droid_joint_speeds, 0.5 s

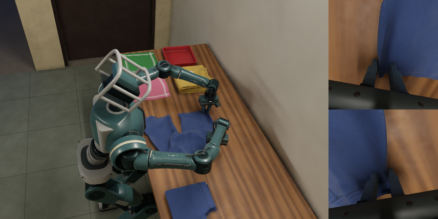R joints 94 24 -102 77 -80 83 -20, 521 -109 14, -8 2 -100, 95 -31 -8, 22. L joints 93 23 -102 58 -80 86 -58, 582 180 14, -8 1 -100, -100 4 8, 24. Torso joints 254. Base. Camera -75 -1051 1384, 21 67 -71, 97 -26 5

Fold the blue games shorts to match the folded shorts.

[0.00, 0.02, 0.00, 0.06, -0.01, -0.01, 0.03, 0.90, 0.01, 0.04, 0.00, 0.09, 0.00, -0.01, 0.04, 0.89, 0.000, 0.000, 0.000, 0.000]
